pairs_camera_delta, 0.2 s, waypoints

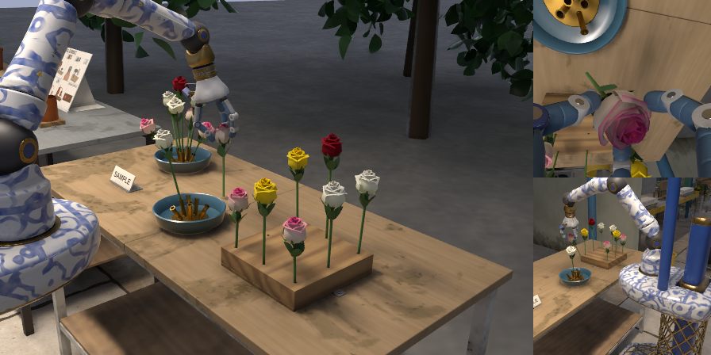R -114 -116 1448, 25 91 32, 91 -34 25, 45, tips 0 -30 146, 27 15 146, -27 15 146. Base. Camera 611, 2 -94 -35

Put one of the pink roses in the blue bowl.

position x=-35 y=-11 z=+44 rotation rx=-3.3 ry=-3.8 rz=-0.8 grip=-15 thumb thumb_x=+0 thumb_y=+4 thumb_z=-1 index index_x=-5 index_y=-3 index_z=-1 middle middle_x=+5 middle_y=-1 middle_z=-1 | base forward=+0 left=+0 turn_left=+0.0
